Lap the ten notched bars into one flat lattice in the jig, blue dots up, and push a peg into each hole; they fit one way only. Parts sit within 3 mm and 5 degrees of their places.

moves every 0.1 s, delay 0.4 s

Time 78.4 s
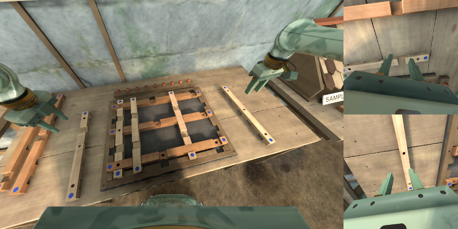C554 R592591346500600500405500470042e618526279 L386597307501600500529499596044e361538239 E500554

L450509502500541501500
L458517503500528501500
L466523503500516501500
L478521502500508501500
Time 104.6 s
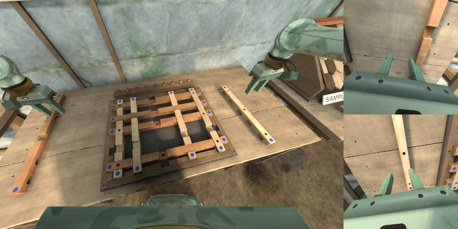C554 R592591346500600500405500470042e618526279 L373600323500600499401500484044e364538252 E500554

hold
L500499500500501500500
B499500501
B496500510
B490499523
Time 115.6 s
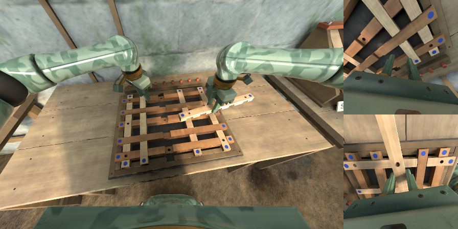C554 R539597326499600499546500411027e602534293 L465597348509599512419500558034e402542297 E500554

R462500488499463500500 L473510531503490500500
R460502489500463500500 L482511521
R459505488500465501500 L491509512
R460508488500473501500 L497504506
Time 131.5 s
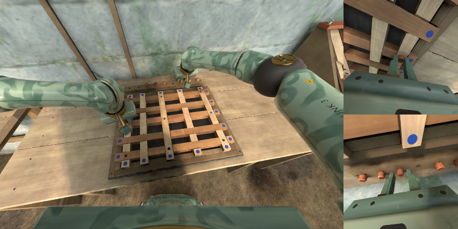C554 R515608389489587548403500476031e561541305 L452607316491597522405499468017e387540287 E500554

hold
R500494499 L500500500500500500515
R500486499 L500499500
R500477499
R500471497500499500500 L501498499
R498473488500496500500 L501493499
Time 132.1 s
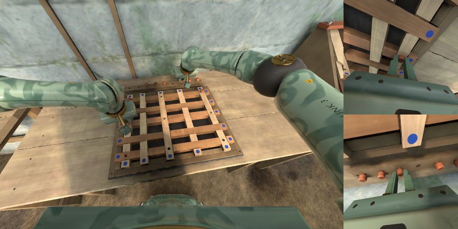C554 R515608389489587548403500476017e562541305 L452607316491597522405499468017e387540287 E500554

R496478477500493500500e523478497 L500487501
R494488463499486500500e531481495 L501484507
R491496451499479500500e536488493 L503484515
R489501442499474500500e538494491 L505488526501503501500
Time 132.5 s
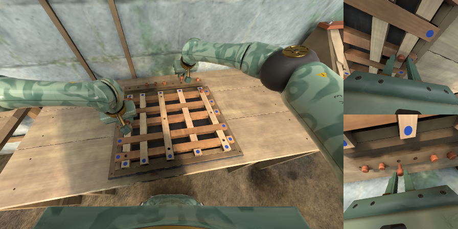C554 R515598388488587548403500475017e566534305 L452607316491597522405499468032e387539287 E500554

R488502437499470500500e535498490 L507493535503506501500
R487501434499469500500e533501489 L509497547505511501500
R487500433499469500500e527502490 L510499555506515501500
R488502433499468500500e520504492 L511500560507517501500
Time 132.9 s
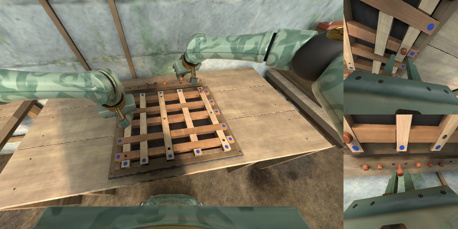C554 R511593371477587544412501452017e581528302 L453600321491597523405499469032e389536289 E500554

R488502432499468500500e517505493 L512500562508518500500
R488501432499468500500e512505495 L512500562509519500500
R489501433499469500500e507505497 L512501559508518500500
R490501433499469500500e503505499 L510503553507514499500
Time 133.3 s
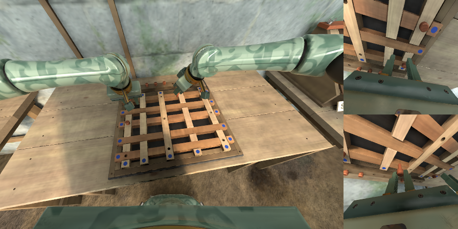C554 R505593343460587529443501418017e593528297 L457599343495595530401499486032e397540294 E500554

R491502434499471500500e499505501 L509505543505509499500
R492506441499478500500e495506503 L506505530
R493510452499487500500e492507505 L503505518502501500500
R495510466499494501500 L501503508
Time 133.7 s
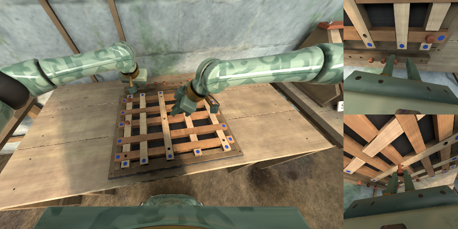C554 R500594314451587508486501401017e597530296 L463600369505592539401499513032e408546300 E500554

R497507481 L500500502
R498504491500499500500
hold
R500500499 L500500500
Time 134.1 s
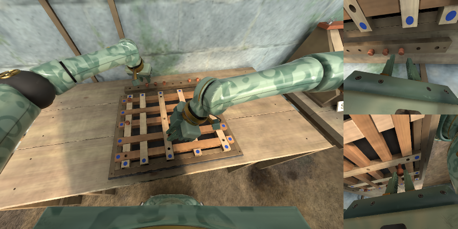C554 R497597291451587493514500401017e594532297 L465602381507591542402499519032e415548302 E500554

hold
L500500499
R500503500 L500504499
R500506501 L500509500
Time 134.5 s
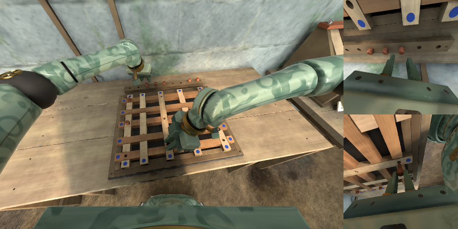C554 R496598287451587493515500401017e593533298 L465602381507590542402499519032e415548302 E500554

R500508500 L501511500
R500509499 L501511499
R500510499 L500509499
R500510500 L500506500
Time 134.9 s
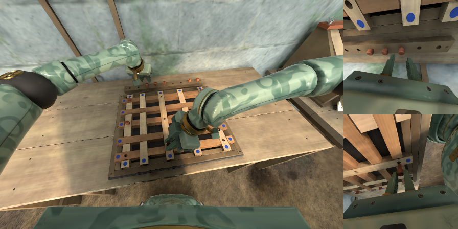C554 R496599287451587493515500401017e593534298 L465603381507590542402499519032e415549302 E500554

R500508500 L500503500
R500506500
hold
R500501500
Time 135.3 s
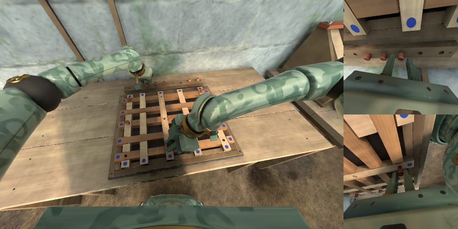C554 R496604287451587493515500401017e593538298 L465608381507590542402499519032e416551302 E500554

L500499499500501500469
hold
L500500500500500500500
L500500500
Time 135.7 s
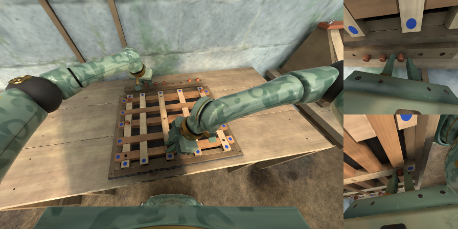C554 R496606287450587493515500401016e593539298 L465609381507590542402499519032e416551302 E500554

hold
hold
hold
hold
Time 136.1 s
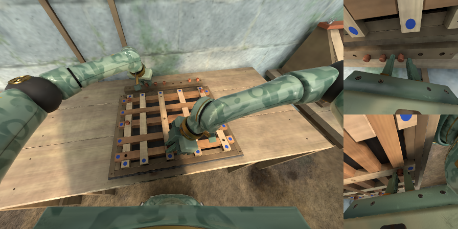C554 R496606287450587493515500401016e593539298 L465609381508590542402499519032e416551302 E500554

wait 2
R500500500500500500515 L500493500
L500485499
L500476499
R500498499 L500470497500502500500
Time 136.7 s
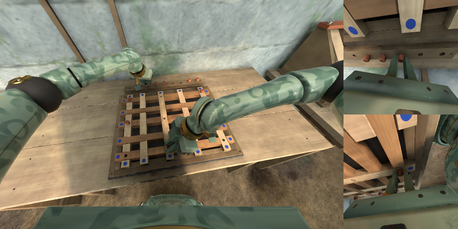C554 R496606287450587493515500401016e593539298 L465609381508590542402499519017e416551302 E500554

R500492499 L500473488500506500500
R501486502 L499479478500511500500e477488492
R503483512 L499487465500521500500
R506484524500502500500 L500496456500530500500
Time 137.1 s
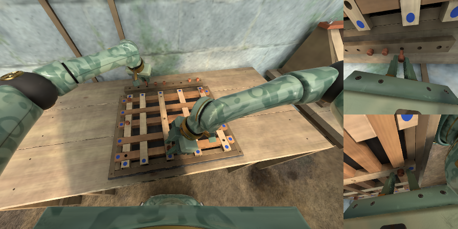C554 R496606287450586492515500401031e593539298 L465599381508590542402499521017e414547302 E500554

R510490539500508500500 L500501450499535500500
R513495552500515500500 L500501447499538500500
R516498559500523500500 L500502445499540500500
R517500563501529500500 L499501445499540500500
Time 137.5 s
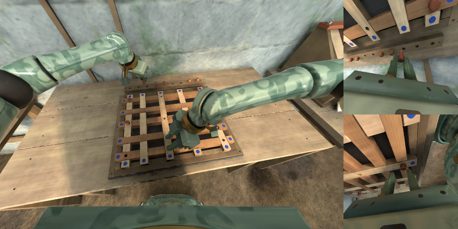C554 R498599293450586493514500401031e595534297 L465593367521590539413499549017e401545296 E500554

R517501564501531499500e500494500 L498501445499539500500
R518501566500531499500e496493502 L497502444499540500500
R519500566500531500500e492496504 L497501444499540500500
R519500564501531500500e488497506 L497501444499539500500
